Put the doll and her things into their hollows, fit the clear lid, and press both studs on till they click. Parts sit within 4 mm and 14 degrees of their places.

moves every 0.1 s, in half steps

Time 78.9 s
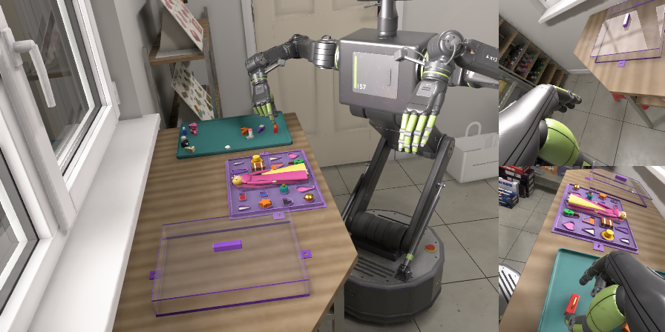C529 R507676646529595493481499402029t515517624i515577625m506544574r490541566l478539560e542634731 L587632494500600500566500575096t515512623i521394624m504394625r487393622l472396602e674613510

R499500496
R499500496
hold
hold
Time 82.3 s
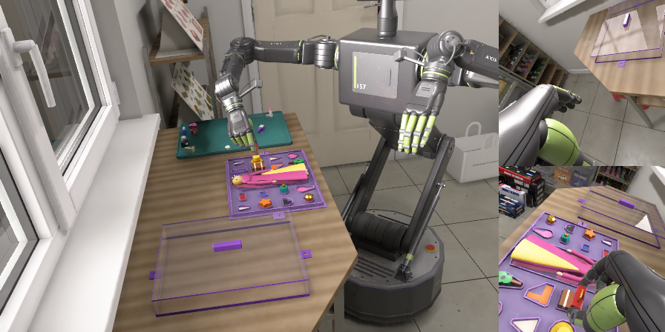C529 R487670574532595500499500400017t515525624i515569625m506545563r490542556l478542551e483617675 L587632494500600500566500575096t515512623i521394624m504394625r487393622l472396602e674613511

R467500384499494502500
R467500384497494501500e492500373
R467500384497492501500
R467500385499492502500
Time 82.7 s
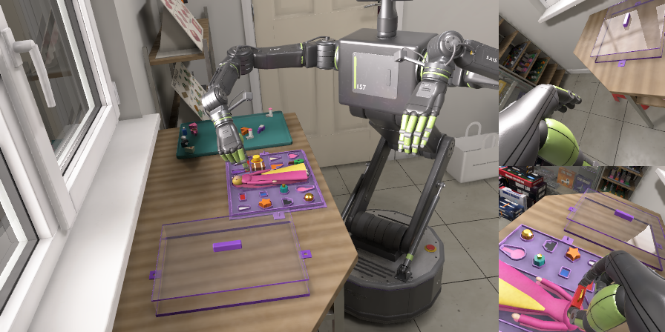C529 R480670548532595501505499400017t515525624i515569625m506545563r490542556l478542551e481617647 L587633494500600500566500575096t515512623i521394624m504394625r487393622l472396602e674613511

R469510397499494502500t500512497r500501500
R474522415499496502500
R483538450
R492546480
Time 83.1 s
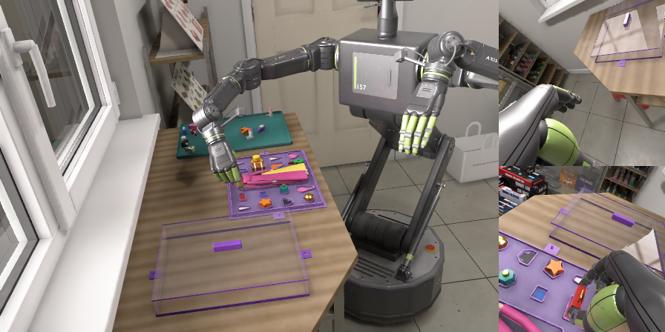C529 R476676532532595502508500400017t514525624i515569625m506545563r490543556l478542551e487623624 L587633494500600500566500575096t515512623i521394624m504394625r487393622l472396602e674613511

R496536501497500501500
R499518504e501506496
R499506504
R499500502
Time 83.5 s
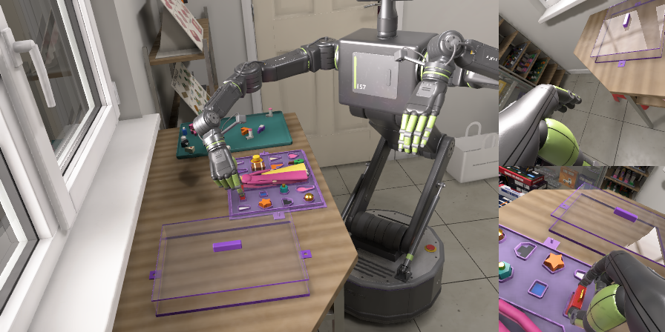C529 R476680532531595501508499400017t514525624i515569625m506545563r490543556l478542551e487625623 L587632494500600500566500575096t515512623i521394624m504394625r487393622l472396602e674613511

hold
hold
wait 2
R501496504
R502496507
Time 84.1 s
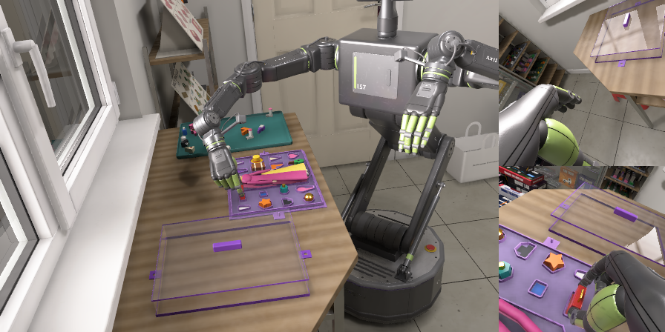C529 R476680532531595501508499400017t514525624i515569625m506545563r490543556l478542551e487626623 L587633494500600500566500575096t515512623i521394624m504394625r487393622l472396602e674613511

hold
hold
hold
R501502503500496506500
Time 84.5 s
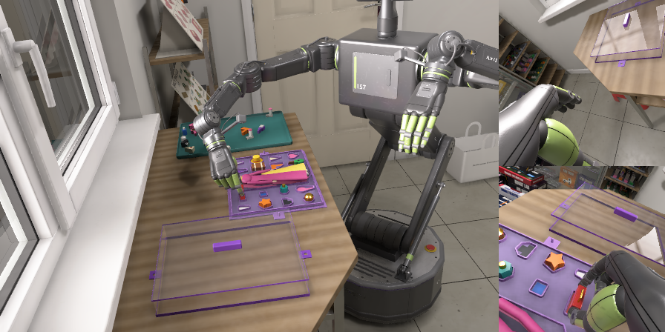C529 R476680532531595501508499400017t514525624i515569625m506545563r490543556l478542551e487625624 L587633494500600500566500575096t515512623i521394624m504394625r487393622l472396602e674613511

R503506505498492512500
R503508505499494510500
R501510504498498506500
R501512503
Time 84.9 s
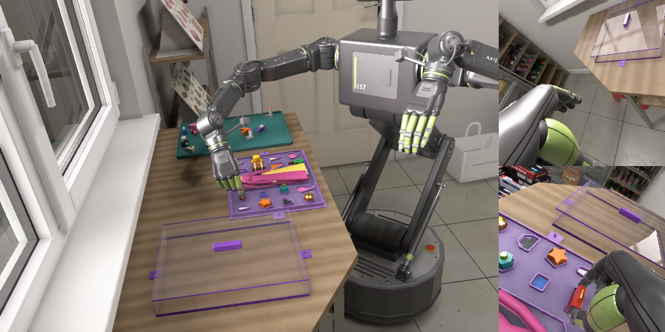C529 R476682533524597501512498401017t514525624i515569625m506545563r490543556l478542551e487625625 L587633494500600500566500575096t515512623i521394624m504394625r487393622l472396602e674613511

R501510503500500500500t500509498i501491498
Rt500503500i501497500
Rt500499500i500501500
Rt500497500i500503500
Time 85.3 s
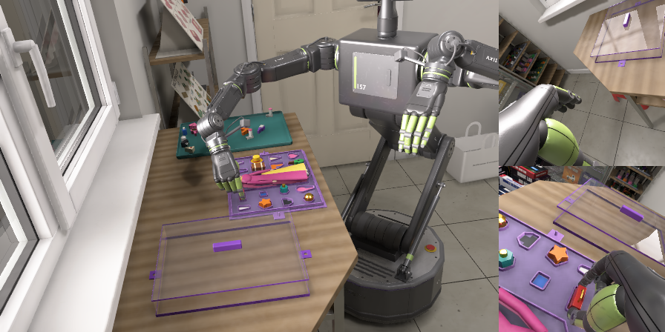C529 R476684533524597502512499401019t515524624i515571625m506545563r490543556l478542551e487626625 L587633494500600500566500575096t515512623i521394624m504394625r487393622l472396602e674613511

Rt500495500i500505500
hold
Rt500497500i500502500m500499504r500499502l500499501
Rt500498500m500499507r500500504l500500503
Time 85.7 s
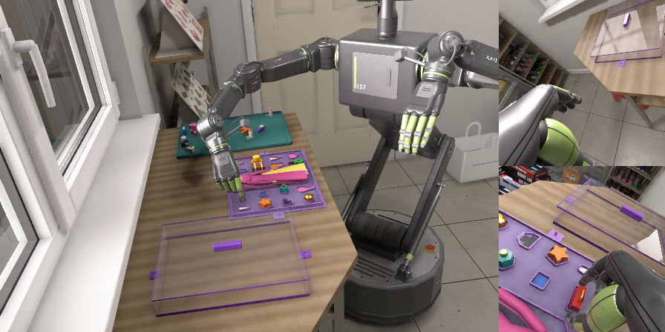C529 R476684533524597502512499401025t514519624i515575625m506544566r490543557l478541552e487626625 L587633494500600500566500575096t515512623i521394624m504394625r487393622l472396602e674613511

R501496503m500499507r500499505l500499504
R501484503m500500506r500499503l501498506
R499470504m500500504r500497504
R494448511t501500500r500498503
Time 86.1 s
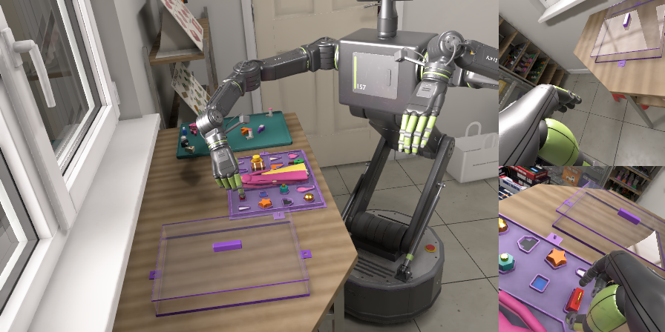C529 R476679533525597502512499401026t514519624i515575625m506543573r490540563l479539558e486625625 L587633494500600500566500575096t515512623i521394624m504394625r487393622l472396602e674613511

R486436523499504504500r500499503l500500502
R463450553499510508500m500500501r500500502e481460557
R442474584501514511500t500502500i500499500r500500502
R432490602500518513500t500506499i501494499m500500499r500501500l501500500
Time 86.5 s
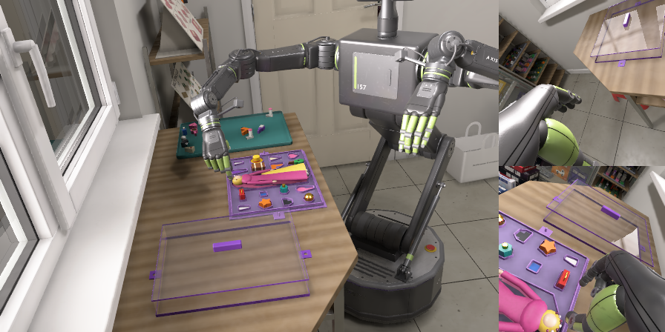C529 R466671546518598500504499400024t515520624i515574625m506543574r490540565l478539559e483617637 L587633494500600500566500575096t515512623i521394624m504394625r487393622l472396602e674613511

R435496605499518515500t500501500i500499500m500500501r500500501l501500500
R439498606499518515500m500500501e491488596
R441496607500518513500e499490597
R445496608502518513500e505496592
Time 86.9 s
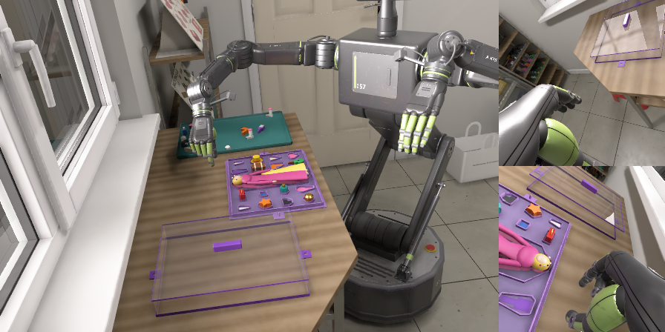C529 R453670569508600497490498401023t515520624i515574625m506543574r490540566l479539559e481615660 L587632494500600500566500575096t515512623i521394624m504394625r487393622l472396602e674613511

R449498607504516514500e511496586
R450500610504516514500
R455498609502518513500
R458498612504518514500
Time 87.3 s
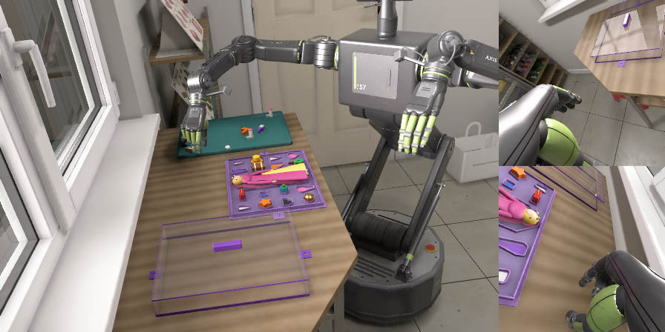C529 R442671593497600499477498403023t515520624i515574625m506543574r490540566l479539559e485616680 L587632494500600500566500575096t515512623i521394624m504394625r487393622l472396602e674613511

R462496612504518514500
R464498614504518514500
R466498613506516515500
R471496612506516513500
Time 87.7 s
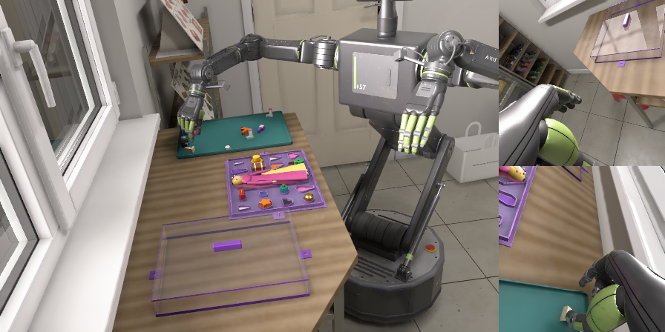C529 R433671618486599503464498407023t515520624i515574625m506543574r490540566l479539559e492620697 L587632494500600500566500575096t515512623i521394624m504394625r487393622l472396602e674613510

R474496616506518513500
R476498614506518513500
R477498617506518513500
R482500610507516511500
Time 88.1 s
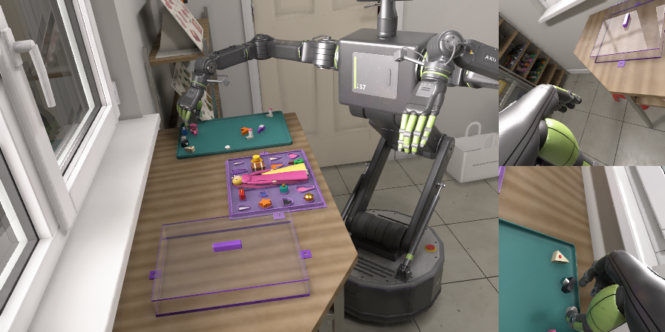C529 R428671644478597510452498412023t515520624i515574625m506543574r490540566l479539559e503625710 L587632494500600500566500575096t515512623i521394624m504394625r487393622l472396602e674613510

R488500599507516511500e540524537
R490506581506512508500
R493514557504508506500
R497518535505506504500
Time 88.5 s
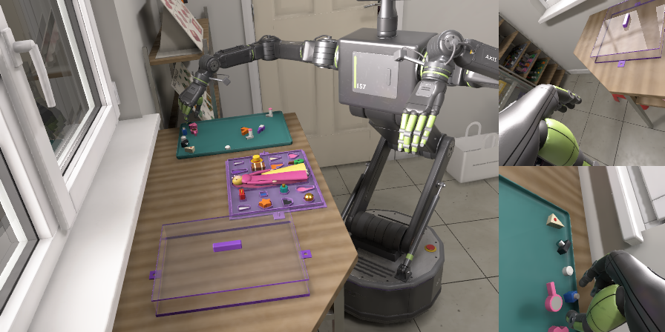C529 R425673660474595516445498417023t515520624i515574625m506543574r490540566l479539559e511629717 L587632494500600500566500575096t515512623i521394624m504394625r487393622l472396602e674613511

R500514513
R501508503
hold
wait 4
R501498496
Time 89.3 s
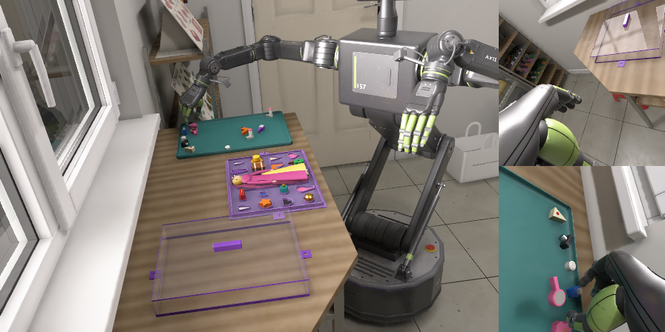C529 R425675661474595516444499417023t515520624i515574625m506543574r490540566l479539559e511629717 L587632494500600500566500575096t515512623i521394624m504394625r487393622l472396602e674613511

R502498494
hold
hold
hold
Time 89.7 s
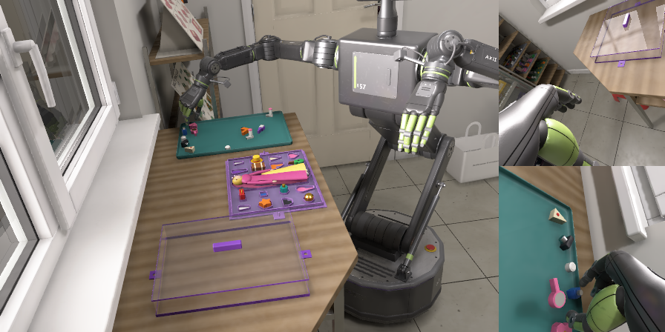C529 R425675661474595516444499417023t515520624i515574625m506543574r490540566l479539559e511629717 L587632494500600500566500575096t515512623i521394624m504394625r487393622l472396602e674613511

R502514501
R502532501
R502542501
R502540501t500501500
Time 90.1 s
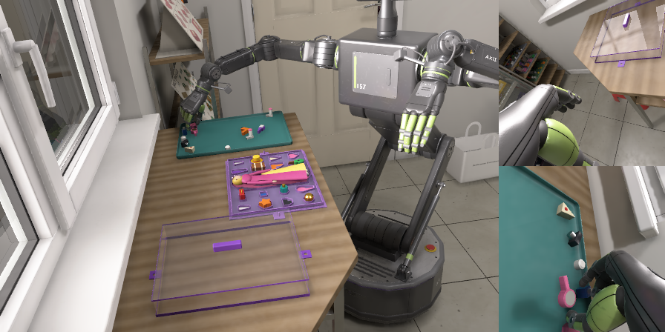C529 R425682661474595517444499417023t515520624i515574625m506543574r490540566l479539559e511628717 L587632494500600500566500575096t515512623i521394624m504394625r487393622l472396602e674613511

R503528499t500505499i500495499m500500499r500500499
R503516499t500505500i500496500m500501500r499500500
R501506498t500504500i500496500
Rt500503500i500497500
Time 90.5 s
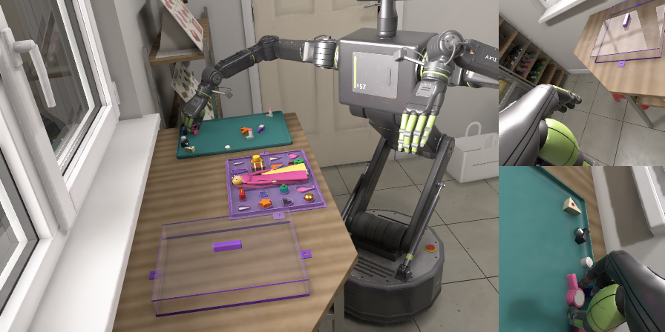C529 R425686661474595516444499417017t515525624i515570625m506544574r490540566l479539559e511628717 L587632494500600500566500575096t515512623i521394624m504394625r487393622l472396602e674613511

Rt500503500i500496500
Rt500503500i500496500
Rt500503500i500496500
Rt500501500i500499500
Rt500505499i501495499m500500498r500501499l500500499
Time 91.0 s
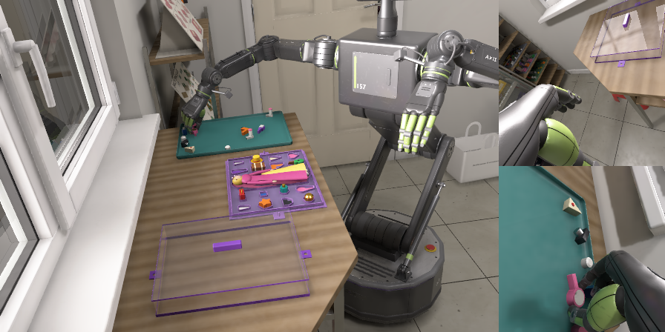C529 R425686661474595516444499417014t515527624i515567625m506544574r490540566l479539559e511628717 L587632494500600500566500575096t515512623i521394624m504394625r487393622l472396602e674613511

Rt500510497i501491497m500500497r500500497l500500497
Rt501511497i502490497m500500497
R502496501t501511497i501489497m500500497r500500497
R502484501m500500497r500500497l501501498
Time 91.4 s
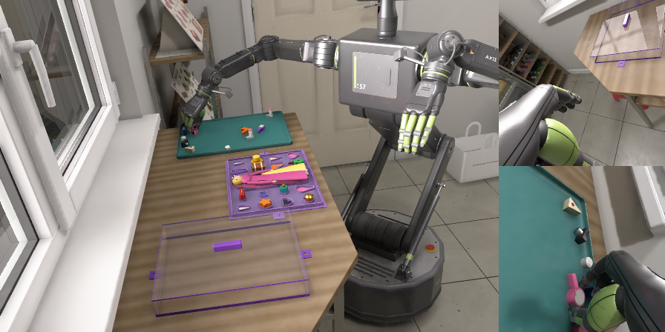C529 R426685661474595517444499417012t515528624i515566625m507544570r490540562l479539556e511628717 L587632494500600500566500575096t515512623i521394624m504394625r487393622l472396602e674613511

R503468499m500500497l501501498
R504444495m500500497r500500497l501501498e502508501
R511430487500498500500m500500497r500501497l500500498
R536442457500486500500
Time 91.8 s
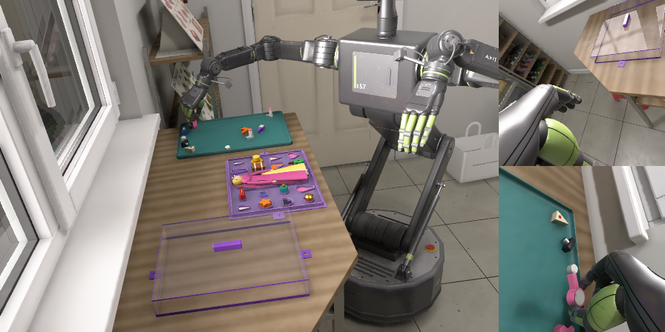C529 R429673657473595515448499415012t515529624i515566625m507544566r490540559l478540553e512629718 L587632494500600500566500575096t515512623i521394624m504394625r487393622l472396602e674613511

R561466426500476500500m500500497r500501498l500500498
R573484409500470500500
R577494403500470500500e487496489
R576498405501470498500m500501498r500501499l500501499e482498485
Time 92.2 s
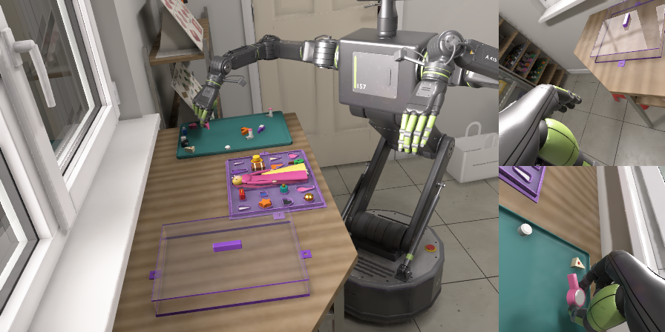C529 R443671639470595510465499406012t515529624i515566625m507544564r490541557l478541552e510628717 L587632494500600500566500575096t515512623i521394624m504394625r487393622l472396602e674613511

R576498405499470497500
R576498405498470499500
R577498403500468500500r500501499
R576500405500468500500
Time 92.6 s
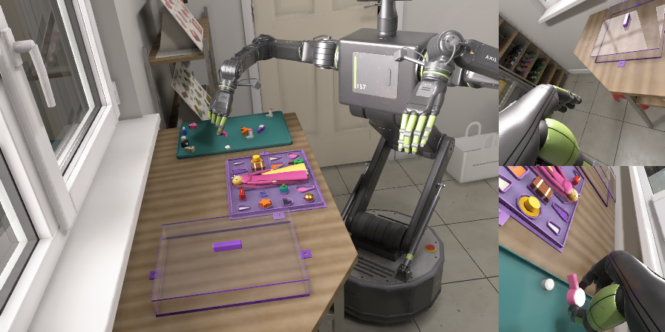C529 R459671618469595503488499401012t515529624i515566625m507545563r490542556l478541551e504625711 L587632494500600500566500575096t515512623i521394624m504394625r487393622l472396602e674613510

R576500405500470500500
R574498405498470499500
R574498407498470499500
R576498405501468498500e453472425
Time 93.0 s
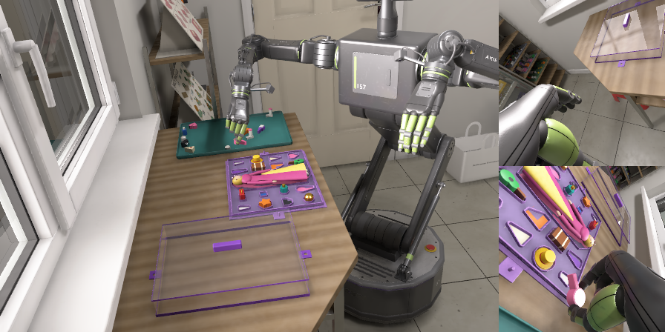C529 R475671597469595496511499401012t515529624i515566625m507545563r490542556l478541551e494621699 L587632494500600500566500575096t515512623i521394624m504394625r487393622l472396602e674613510

R576498405500468500500e455468415
R576498405498470499500e460470413
R576500407498470499500e466478402
R576496407500470500500e471476397
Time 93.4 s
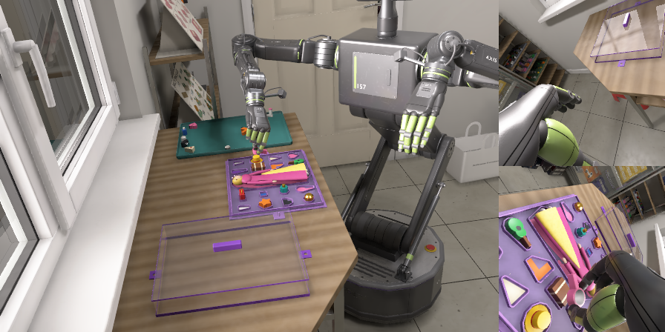C529 R492671576471595489534500406012t515529624i515566625m507545563r490542556l478541551e485615680 L587632494500600500566500575096t515512623i521394624m504394625r487393622l472396602e674613511

R576498407500470500500
R576498407498468499500
R574498407498468499500
R573498409498470499500
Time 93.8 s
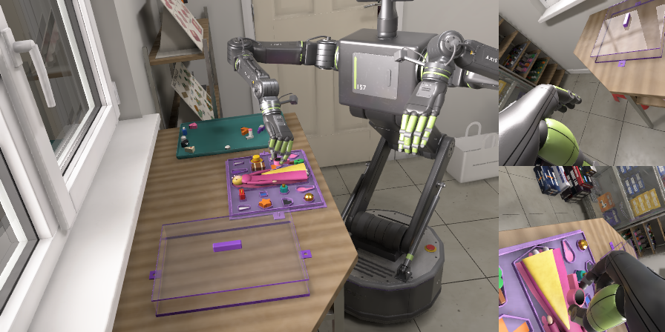C529 R508671554474595483555500416012t515529624i515566625m507545563r490542556l478541551e481612655 L587633494500600500566500575096t515512623i521394624m504394625r487393622l472396602e674613510

R572498410498472499500e512494390
R567508419498474499500e517500400
R557520433500476500500e518512415
R532536462500486500500e511526449
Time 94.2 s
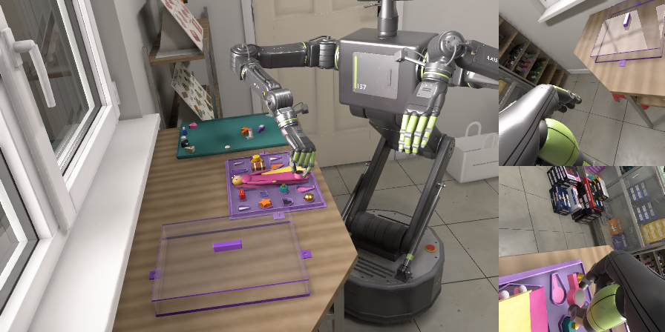C529 R522675537478595479569500428012t515529624i515566625m507545563r490542556l478541551e484612633 L587633494500600500566500575096t515512623i521394624m504394625r487393622l472396602e674613511

R511542487e506522477
R502534501
R499518504
R499504502
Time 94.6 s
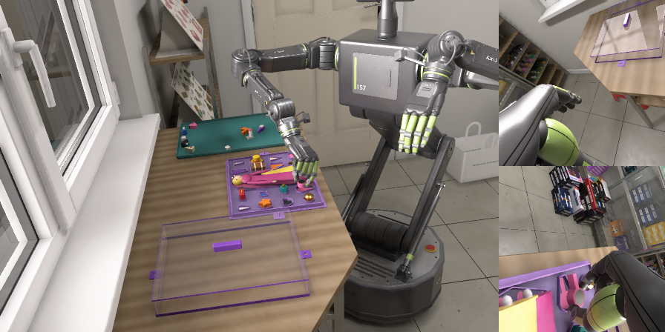C529 R522681536478595478570500428012t515529624i515566625m507545563r490542556l478541551e485616630 L587632494500600500566500575096t515512623i521394624m504394625r487393622l472396602e674614510

hold
hold
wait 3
R498498506
hold
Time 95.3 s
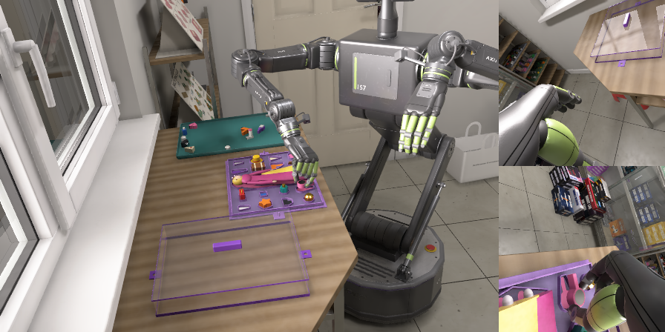C529 R522681537478595478570500428012t515529624i515566625m507545563r490542556l478541551e485616630 L587633494500600500566500575096t515512623i521394624m504394625r487393622l472396602e674614510

hold
R501498504
hold
hold
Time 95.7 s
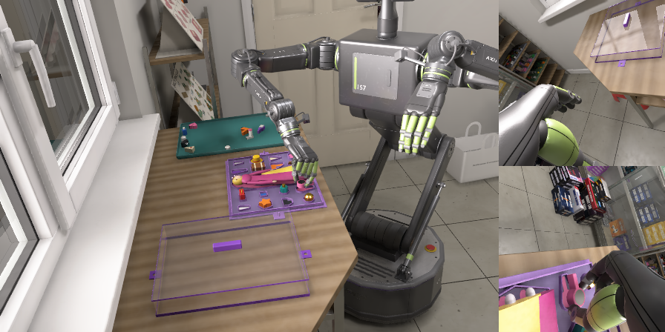C529 R522681537478595478570500428012t515529624i515566625m507545563r490542556l478541551e485616630 L587633494500600500566500575096t515512623i521394624m504394625r487393622l472396602e674614510

R499500502500496500500
R497502501500494500500
R497506503
R499508504500498500500
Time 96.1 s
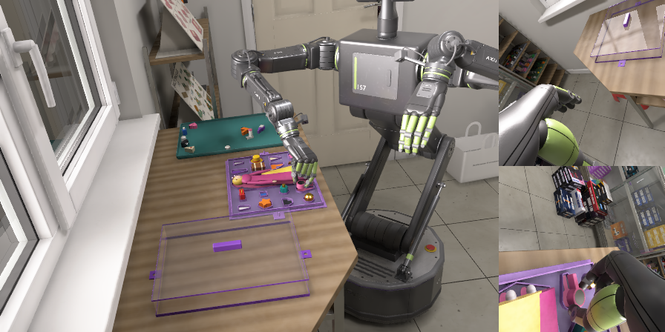C529 R521682537479595478572500430012t515529624i515566625m507545563r490542556l478541551e485617630 L587633494500600500566500575096t515512623i521394624m504394625r487393622l472396602e674614510

R501508503
R501506503t500508498i502492498
Rt500503500i501497500
Rt500499500i500501500
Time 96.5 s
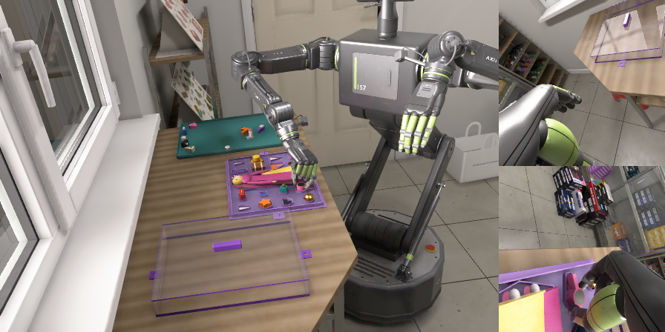C529 R522684537479595478572500431013t515528624i515566625m507545563r490542556l478541551e485618630 L587633494500600500566500575096t515512623i521394624m504394625r487393622l472396602e674614510

Rt500497500i499503500
Rt500495500i499505500
Rt500496500i500504500
Rt500497500i500502500m500499502r500499501l500499501
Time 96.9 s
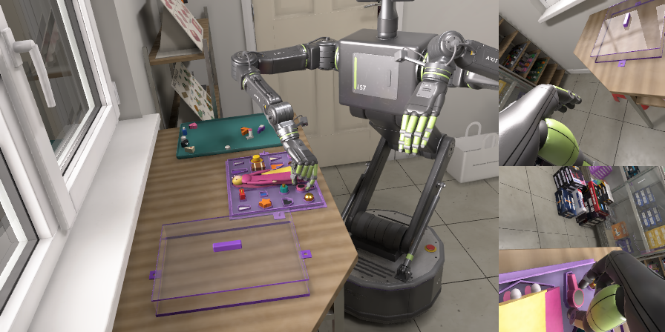C529 R522684537479595478572500431020t515524624i514571625m507545563r490542556l478541551e485618630 L587633494500600500566500575096t515512623i521394624m504394625r487393622l472396602e674614510

Rt500498500i500501500m500499505r500497503l500499504
R499496502t500498500i500501500m500499506r500498506l500499503
R499486502m500500506l501499506
R499470502m500500506r500500503
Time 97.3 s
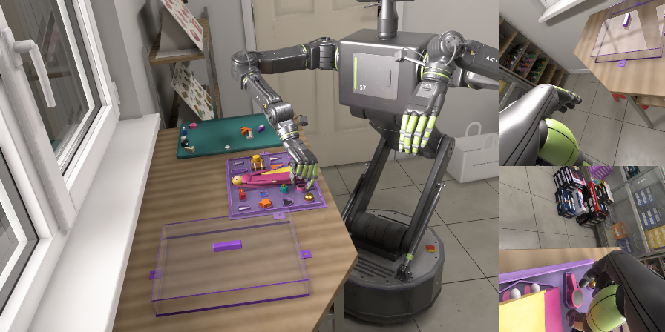C529 R521683537479595478572500431022t515522624i515572625m507544569r490540561l478540555e485618630 L587633494500600500566500575096t515512623i521394624m504394625r487393622l472396602e674614510

R496448507500502500500t500499500m499500505r500500502l501499504
R487436519501506498500r500500502
R463450549501520496500r500500502e487470559
R440472577504534495500t500493500i500506500m500500501r500500502e483472587
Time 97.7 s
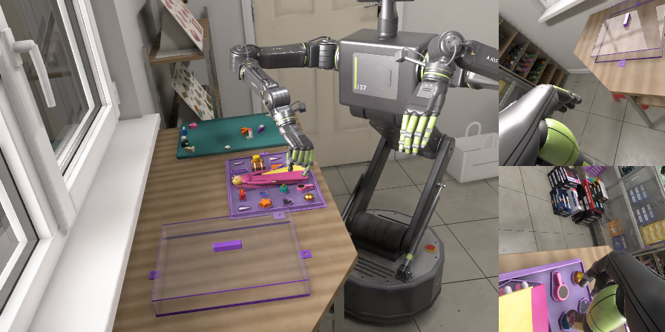C529 R518672542478595480567499426023t515521624i515573625m506544573r490540564l479539559e483612637 L587633494500600500566500575096t515512623i521394624m504394625r487393622l472396602e674613511

R431488591504540493500i500507500
R434496596505540491500r500500501
R440498598505540491500
R443500601504540493500
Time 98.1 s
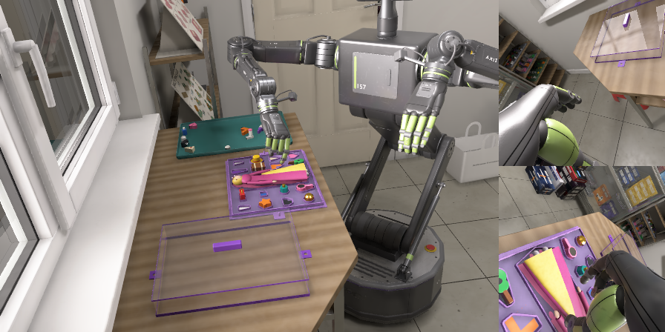C529 R504671563480597489542499409032t515514624i515580625m506544574r490540565l479539559e481612661 L587633494500600500566500575096t515512623i521394624m504394625r487393622l472396602e674613511

R447498602504540493500
R450498604503540491500e525516608
R453498607503540491500e535516615
R455498609503540492500
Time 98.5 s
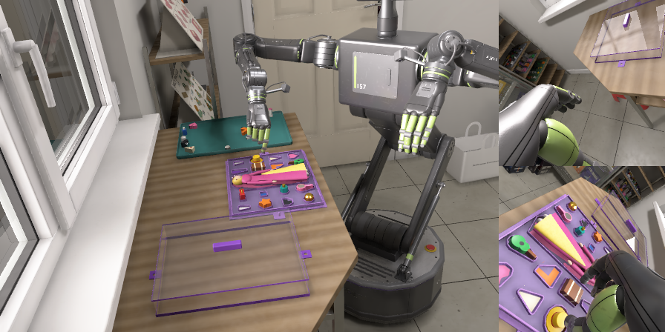C529 R492671586484599497512498401033t515514624i515580625m506544574r490540566l479539559e487616686 L587633494500600500566500575096t515512623i521394624m504394625r487393622l472396602e674613511

R459498609501538492500
R463498610501540492500
R467500609501540492500
R469498612501540492500
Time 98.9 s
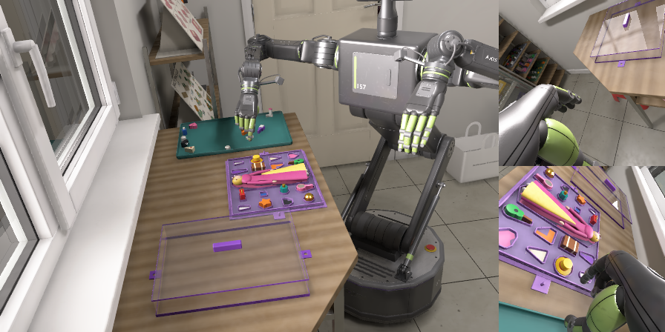C529 R484671610490600500482498402033t515514624i515580625m506544574r490540566l479539559e502625709 L587632494500600500566500575096t515512623i521394624m504394625r487393622l472396602e674613510

R472498613499540491500
R476500614499540491500e597546569
R479500607498536493500
R483502595497532495500
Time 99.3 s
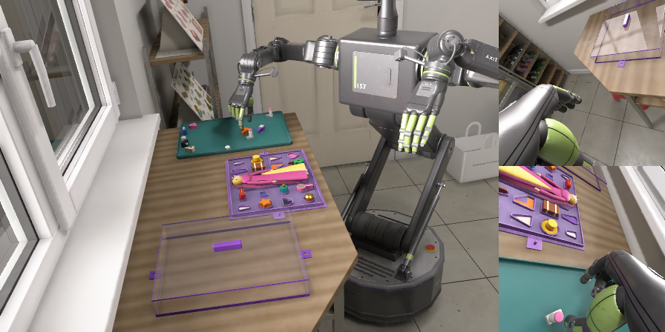C529 R479671634496600500454498411033t515514624i515580625m506544574r490540566l479539559e523634724 L587632494500600500566500575096t515512623i521394624m504394625r487393622l472396602e674613511

R486508580499528496500
R491514558499522496500
R494518532499512497500
R497516514
